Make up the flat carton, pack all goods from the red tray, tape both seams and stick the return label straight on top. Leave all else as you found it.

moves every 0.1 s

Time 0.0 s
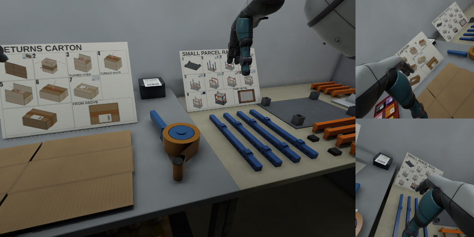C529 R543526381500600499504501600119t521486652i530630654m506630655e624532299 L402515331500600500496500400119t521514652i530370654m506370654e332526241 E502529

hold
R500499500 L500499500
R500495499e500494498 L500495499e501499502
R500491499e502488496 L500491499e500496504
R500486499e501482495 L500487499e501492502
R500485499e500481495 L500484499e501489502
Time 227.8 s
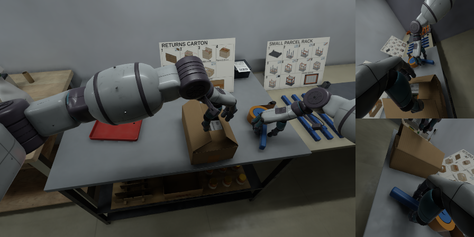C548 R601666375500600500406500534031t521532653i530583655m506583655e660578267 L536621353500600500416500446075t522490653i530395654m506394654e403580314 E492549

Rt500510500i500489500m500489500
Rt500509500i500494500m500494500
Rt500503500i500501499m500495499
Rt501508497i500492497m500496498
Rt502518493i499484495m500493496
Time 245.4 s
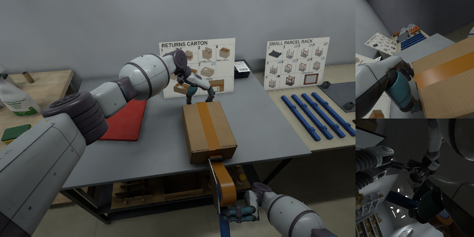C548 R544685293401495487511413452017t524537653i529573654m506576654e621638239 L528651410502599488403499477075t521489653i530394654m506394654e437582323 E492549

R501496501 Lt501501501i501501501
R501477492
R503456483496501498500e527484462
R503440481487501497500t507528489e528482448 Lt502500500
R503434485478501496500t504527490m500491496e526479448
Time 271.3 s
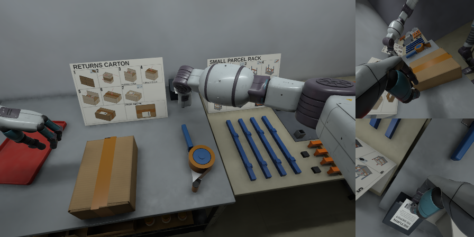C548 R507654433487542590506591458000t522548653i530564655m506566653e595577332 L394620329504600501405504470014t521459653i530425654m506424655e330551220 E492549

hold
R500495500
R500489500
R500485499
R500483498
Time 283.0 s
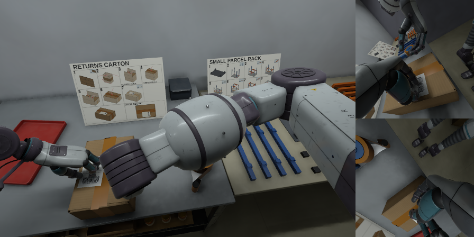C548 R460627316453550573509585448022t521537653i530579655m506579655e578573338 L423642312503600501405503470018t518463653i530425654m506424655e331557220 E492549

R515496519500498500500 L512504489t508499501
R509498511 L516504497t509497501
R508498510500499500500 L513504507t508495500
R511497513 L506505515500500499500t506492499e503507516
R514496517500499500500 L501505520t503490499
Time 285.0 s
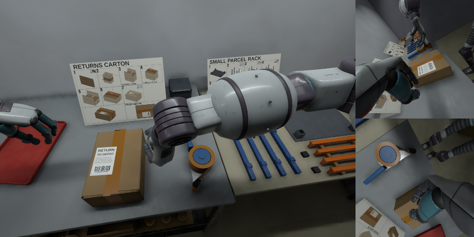C548 R477622336448550569512585448022t521537653i530579655m506579655e607561331 L391615331504600502405504470015t521460653i530424654m506424655e330550219 E492549

hold
hold
hold
hold
R500500499
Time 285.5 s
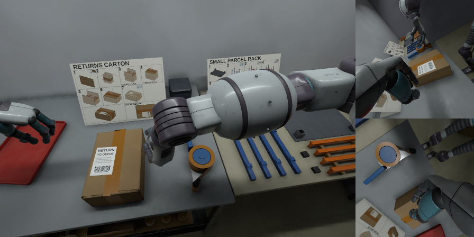C548 R477622335448550569512585448022t521537653i530579655m506579655e607561331 L390615331503600501405504470015t521460653i530424654m506424655e330551220 E492549

L501501500
R500500499
hold
R500500500
hold
L510505497
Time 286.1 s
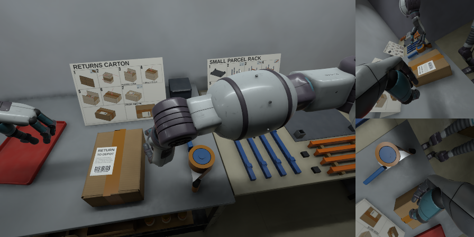C548 R477622335448550569512585448022t521537653i530579655m506579655e607561331 L391615331503600501405503470015t521460653i530424654m506424655e330551220 E492549

L528512492e500500502
L543518489
L548519488500501500500
L548520487
R500500500 L547520487
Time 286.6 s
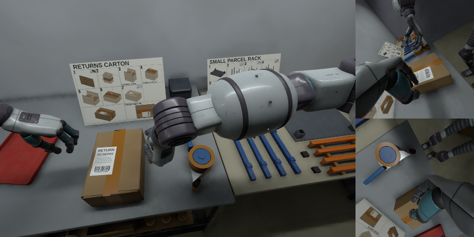C548 R477622335448550569512585448022t521537653i530579655m506579655e606561331 L410623325503600501404503471015t521460653i530424654m506424655e331554223 E492549

L547519487500501499500
L547519487
L542521488
L532523492501501500500e504512513
L519524495
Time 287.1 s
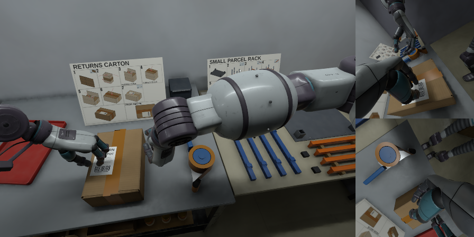C548 R477622335448550569512585448022t521537653i530579655m506579655e606561331 L431634320503600501404503472015t521460653i530424654m506424655e333561230 E492549

L508523497
L502520499
L500516500
L500510500
hold
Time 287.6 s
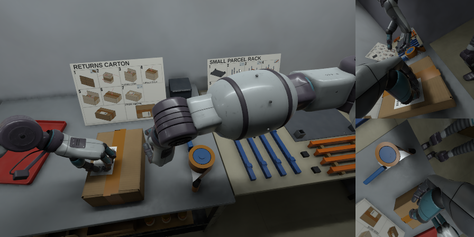C548 R477622335448550569512585448022t521537653i530579655m506579655e607561331 L434642319503600501404503473015t521459652i530424654m506424655e334565232 E492549

L500507500t501500501
hold
hold
L500487501t501506501i500496500m500496500
L500467502500499499500t501511501i500492500m500492500
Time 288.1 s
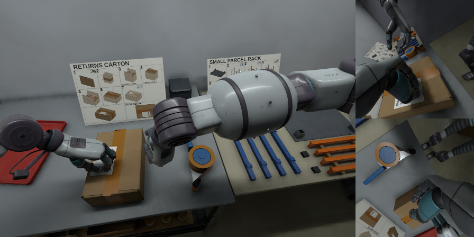C548 R477622335448550569512585448022t521537653i530579655m506579655e607561331 L434640319502600500404502473016t521460653i530424654m506423655e334564232 E492549

L500448509499497499500t500512500i500489500m500490500
L500442514498495500500t500509500i500491501m500491500
L500438523497492501500i500494500e501486518
L500436530496490502500t500502500i500498500e503487526
L500438535495488503500e506490533
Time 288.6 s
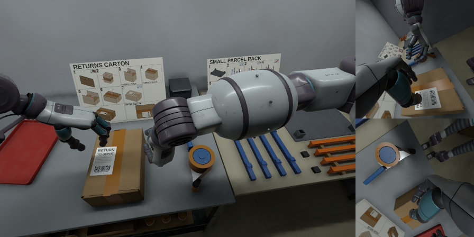C548 R477622335448550569512585448022t521537653i530579655m506579655e607561331 L433611328501600498407500463041t522473654i530411655m506411655e334557237 E492549

L500443539495487503500e509492538
L499452544495485504500
L499461549494483504500
L499472557493481505500
L499482564492479505500e525493556
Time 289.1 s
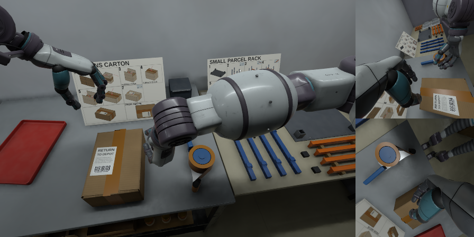C548 R477622335448550569512585448022t521537653i530579655m506579655e607561331 L433588351497599486421489439041t522473654i530411655m506411655e341554260 E492549

L499492570492476506500e530491558
L499497574492475507500e535491559
L499500575492474508500e540491559
L498502576492474507500e544488558
L498502576492474507500e549486556
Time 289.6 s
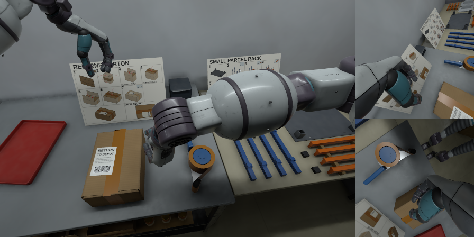C548 R477622335448550569512585448022t521537653i530579655m506579655e607561331 L432585387497595468456470415041t522473654i530411655m506411655e359549290 E492549

L498504575492475507500e555485554
L498508569493477508500e558486550
L497514563494479507500e559488544
L498517553496482506500e555493537
L498517543497486505500e551494530
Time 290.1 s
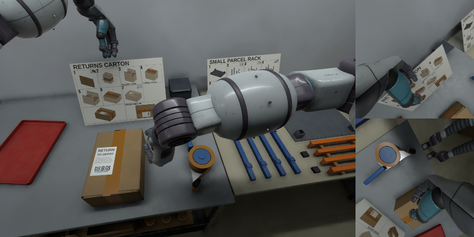C548 R477622335448550569512585448022t521537653i530579655m506579655e606561331 L431589420505588453495454412041t522473654i530411655m506411655e389543315 E492549

L497518536497489505500
L497518533498489505500
L499515525499491504500
L500509513500496503500
hold
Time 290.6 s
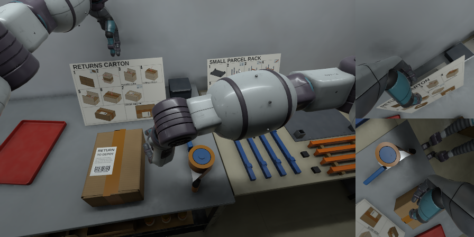C548 R477622335448550569512585448022t521537653i530579655m506579655e606561331 L431595433508586450512449415041t522473654i530411655m506411655e413541325 E492549

L497502500
hold
hold
hold
hold
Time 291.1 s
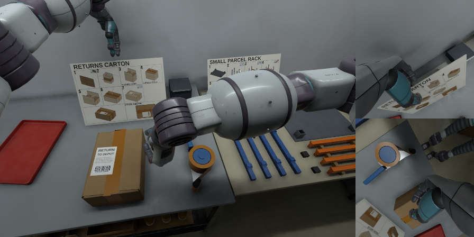C548 R477622335448550569512585448022t521537653i530579655m506579655e607561331 L431596434507587451512450414041t522473654i530411655m506411655e413541326 E492549

L502500501
L501500501
hold
hold
L499511505t500495500i500504500m500504500
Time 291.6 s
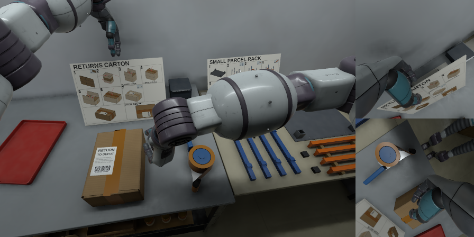C548 R477622335448550569512585448022t521537653i530579655m506579655e607561331 L431596434507587451512450414041t522473654i530411655m506411655e413541326 E492549

L499520509t500493500i500505500m500506500
L500525507i500505500m500506500
L501522503500499500500t500495500i500505500m500506500
L500520497t500499500i500501500m500501500
L500517493t500494498i500504499m500502499
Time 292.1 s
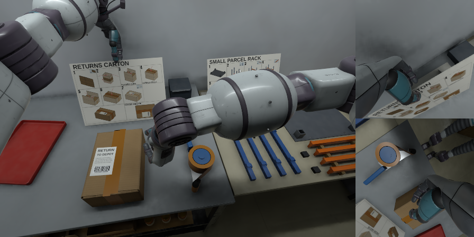C548 R477622335448550569512585448022t521537653i530579655m506579655e606561331 L431606436507586450512450414026t522465654i530418655m506419655e418545327 E492549

L500516491t500498500i500503500m500502500
L500515491t500496499i500503499m500503499
L501510494t500492498i500505499m500503499
L501504498t499500500i500500501m499500500
Lt499503501i500498501m500499501
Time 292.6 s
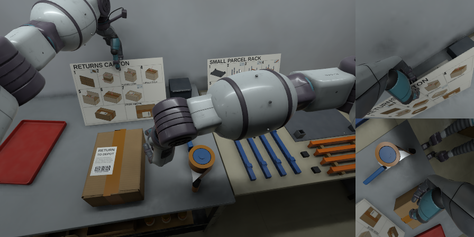C548 R477622335448550569512585448022t521537653i530579655m506579655e607561331 L431612433507587451512450414015t522458652i530423654m506422654e411550325 E492549

hold
hold
hold
L499500500
L498499499
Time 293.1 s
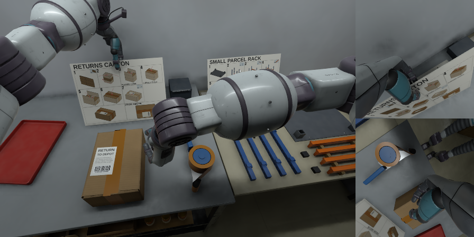C548 R477622335448550569512585448022t521537653i530579655m506579655e607561331 L431612433507587451512450414021t521462653i530421655m506421655e411550325 E492549

hold
hold
hold
Lt500499500i500502500m500502500
Lt500495500i500505500m500505500
Li500505500m500506500
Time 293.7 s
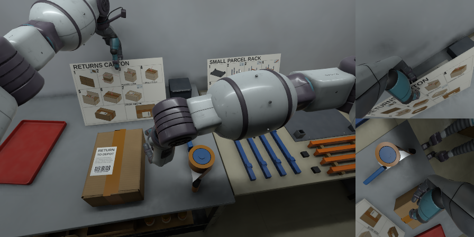C548 R477622335448550569512585448022t521537653i530579655m506579655e607561331 L431612433507587451512450414015t521460653i530424655m506424655e410550324 E492549

Lt500496500i500505500m500506500
Lt500496500i500505500m500506500
Lt500496500i500506500m500506500
Lt500496500i500506500m500506500
Lt500496500i500506500m500505500
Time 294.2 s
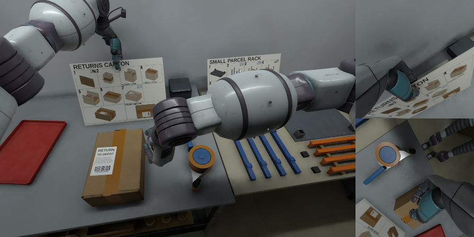C548 R477622335448550569512585448022t521537653i530579655m506579655e607561331 L431612433507587451512450414001t521454653i530432655m506433655e410550324 E492549

Lt501500500i500501499m500501499
Lt501490496i500506497m500504497
Lt502479492i499512494m500507496
Lt503472488i499517492m501510495
hold
hold
Lm500510495
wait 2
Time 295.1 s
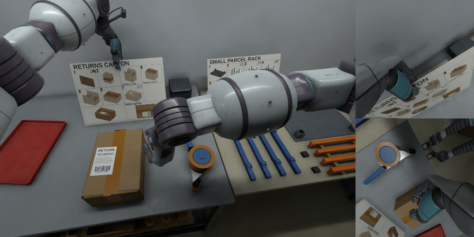C548 R477622335448550569512585448022t521537653i530579655m506579655e607561331 L431612433507587451512450414000t521452652i530434654m506434654e410550324 E492549

L501499500
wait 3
L500488500
L500478499e497486500
L501473494e487485497
L502477485
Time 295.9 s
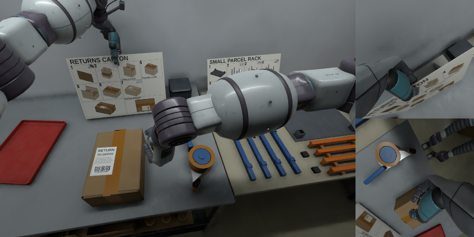C548 R477622335448550569512585448022t521537653i530579655m506579655e606561331 L431604431507587451512450414000t521452652i530434654m506434654e408546324 E492549

L504483473
L505485463
L505491457499501500500
L506495457e461504477
L506502468e473504483
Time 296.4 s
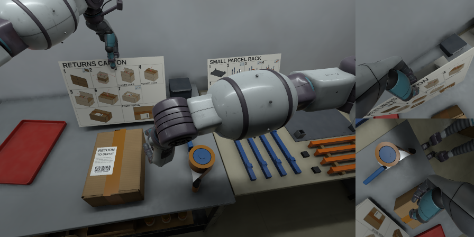C548 R477622335448550569512585448022t521537653i530579655m506579655e607561331 L434599412506587452512451413000t521452652i530435654m506434654e386548313 E492549

L504509480e485506489
L502517492e495510495
L500518499e499508498
L500518501499500499500
L500515501
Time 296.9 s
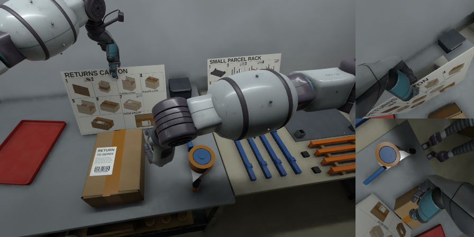C548 R477622335448550569512585448022t521537653i530579655m506579655e607561331 L434607409507587451512450414000t521452652i530435654m506434654e382551310 E492549

L501512501
L500512501
L500509501
hold
L500500500
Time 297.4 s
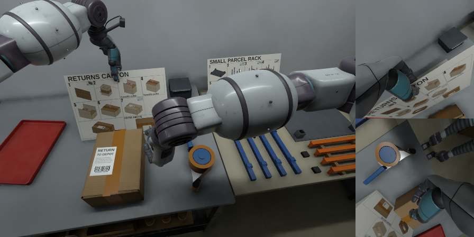C548 R477622335448550569512585448022t521537653i530579655m506579655e607561331 L434611409507587450511450414000t521452652i530435654m506434654e383554310 E492549

hold
hold
hold
Lt501487495i500508497m500505497
Lt501500500i500501500m500501500
Lt500501500i500499500m500499500
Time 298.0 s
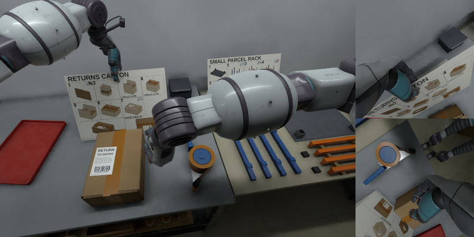C548 R477622335448550569512585448022t521537653i530579655m506579655e607561331 L434611409507587450511450414000t521454653i530434654m505433655e383554310 E492549

hold
Lt500500499i500499500m500499500
Lm500499500
Lt500504500i500495500m500495500
Lt500510501i500489500m500489500
Lt500512501i500487500m500487500
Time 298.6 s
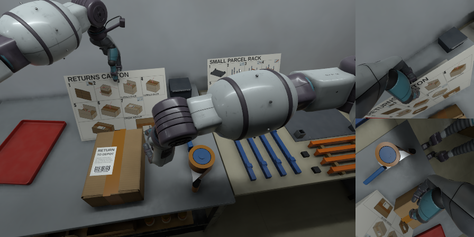C548 R477622335448550569512585448022t521537653i530579655m506579655e607561331 L434611409507587450512450414016t521461653i530425654m505424655e383554310 E492549

Lt500512501i500488501m500488500
Lt500508500i500492500m500492500
Lt500504500i500495500
hold
hold
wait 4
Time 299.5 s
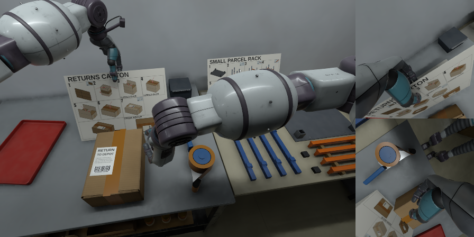C548 R477622335448550569512585448022t521537653i530579655m506579655e607561331 L434611409507587450511450414036t521470653i530414654m505414655e383554310 E492549

L500495503
L499485508
L499476510
L499472506
L501471496e497484499
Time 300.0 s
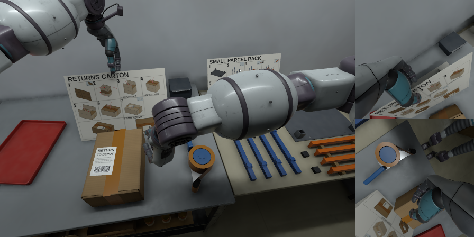C548 R477622335448550569512585448022t521537653i530579655m506579655e606561331 L434602412507586450512450414036t521470653i530414654m505414655e385550312 E492549

L502466484
L502470481
L500485488
hold
hold
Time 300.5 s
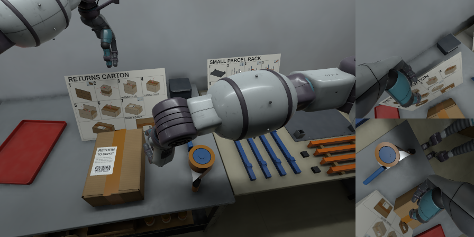C548 R477622335448550569512585448022t521537653i530579655m506579655e607561331 L435593407507587451512450414036t521470653i530414654m505414655e381546310 E492549

hold
hold
R503497500500501500500t500499500i500501500m500501500 L493496489t500501500i500499500m500498500
R506494501500502500500t500495500i500505500m500505500 L486493479t500505500i500495500m500495500
R508492502500503500500t500492500i500508500m500508500 L480491474t500508500i500492500m500492500
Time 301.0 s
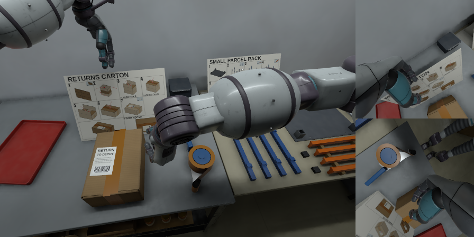C548 R479621336449550570511585448028t521534653i530582655m506583655e608561331 L431591402507587451512450414042t521473653i530410654m505410655e377546307 E492549

R508493502500503499500t500490500i500510500m500510500 L481491474t500510500i500490500m500490500
R508494503500503499500t500489500i500510500m500510500 L481491475t500511500i500490500m500489500
R508494503500503500500t500489500i500511500m500511500 L482492475t500511500i500490500m500489500e477495479
R508493503500503500500t500489500i500511500m500511500 L482492475t500511500i500489500m500490500
R508493503500503500500t500489500i500511500m500511500 L482491474t500511500i500489500m500490500
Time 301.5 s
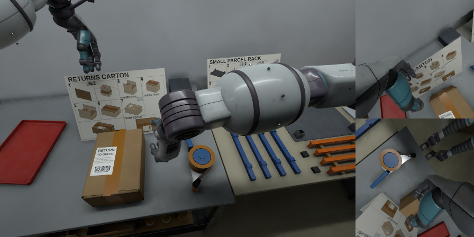C548 R483617337453550573509585447062t521517653i530600655m506600655e611558329 L422587389507587451512451414076t521490653i530393654m505393655e364545296 E492549

R508493502500503500500t500489500i500511500m500510500 L482492474t501509500i500491500m500491500
R508493502501503500500 L481491475
R508493503501503500500 L482491475
R508494503500503500500t501498500 L482491475t500501500
R508493503 L482492475
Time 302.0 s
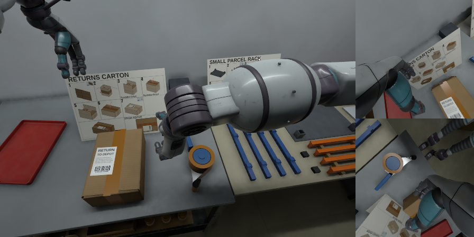C548 R487614339457550575506585447080t521508653i530609655m505608655e614556328 L412583376507587451512450414090t522497653i530387655m505386655e354544284 E492549

R508493503500502500500 L483492477
R505496502500502500500 L489495485
hold
L500500500
hold
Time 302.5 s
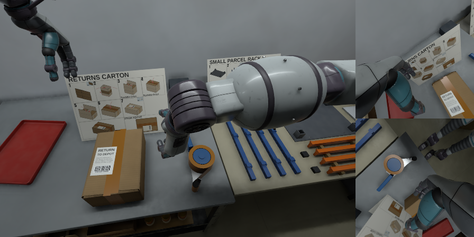C548 R489613339458550576505585447081t522507654i530609655m506608655e616555327 L409581371507587451511450414091t521497653i530387655m505386655e350544278 E492549

hold
hold
hold
hold
hold
hold
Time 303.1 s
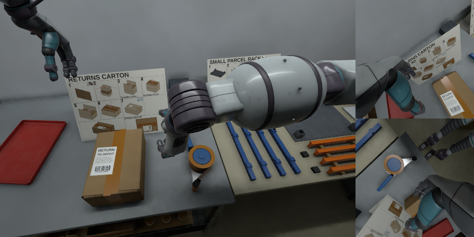C548 R489612339458550576505585447081t522507654i530609655m506608655e616555327 L409581371507587450511450414091t521497653i530387655m505386655e350544278 E492549

hold
hold
hold
hold
hold
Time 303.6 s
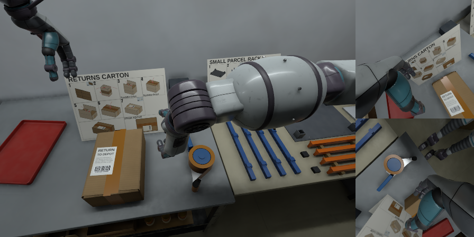C548 R489612339458550576505585447081t522507654i530609655m506608655e616555327 L409581371507587450511450414091t521497653i530387655m505386655e350544278 E492549

hold
hold
hold
hold
hold
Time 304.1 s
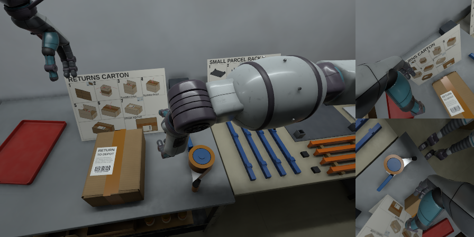C548 R489613339458550576505585447081t522507654i530609655m506608655e616555327 L409581371507587450511450414091t521497653i530387655m505386655e350544278 E492549

done
